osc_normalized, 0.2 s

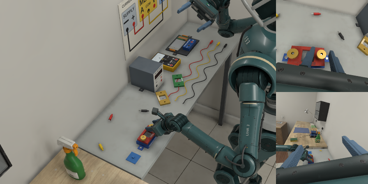R 372 44 457, 35 94 -7, 87 -29 40, 110. L 432 334 55, 75 -20 -64, -23 -97 3, 40. Base. Camera -97 1224 1214, 40 -62 -67, -87 -48 -9

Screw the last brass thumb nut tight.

[0.000, 0.000, 0.000, 0.000, 0.000, 0.000, -1.00, 0.006, 0.003, 0.006, -0.030, 0.394, 0.148, 0.28, 0.000, 0.000, 0.000]
